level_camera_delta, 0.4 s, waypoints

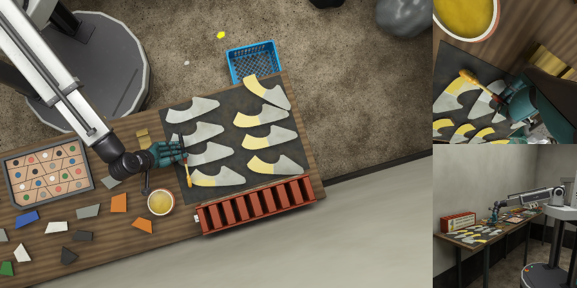R -112 1294 79, 93 32 19, -35 92 15, 5, tips 15 36 122, 22 57 122, 4 55 123, -12 55 119, -27 53 107. Base. Camera 2144, 0 100 9, 100 0 0

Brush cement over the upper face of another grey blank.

R563501507500500500495t502518493i499493498m501495498r501497499l499500500 B500500500
